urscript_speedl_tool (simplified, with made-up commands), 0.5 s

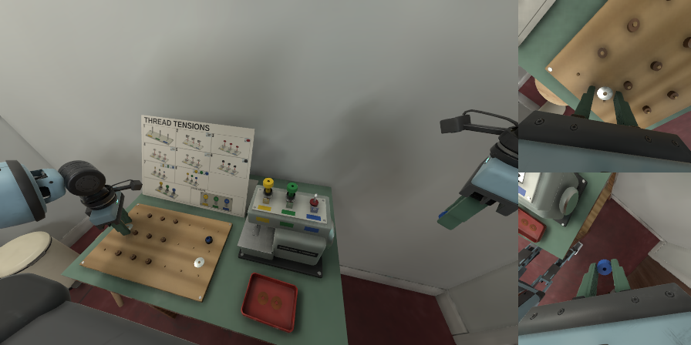R 334 254 174, 0 100 1, 82 0 58, 25. L -426 493 302, 0 100 -1, 41 -1 -91, 35. Base. Head 13 41. Camera 505, 0 66 75, 100 0 0

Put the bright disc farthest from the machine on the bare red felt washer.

right: speedl(in_tool([0.000, 0.000, 0.000, 0.00, 0.00, 0.00]), a=5)
right: rq_move(212)
left: speedl(in_tool([0.000, 0.000, -0.003, 0.00, 0.00, 0.00]), a=5)
left: rq_move(204)
set_base([0.000, 0.000, 0.000])
set_head([0.00, 0.00])
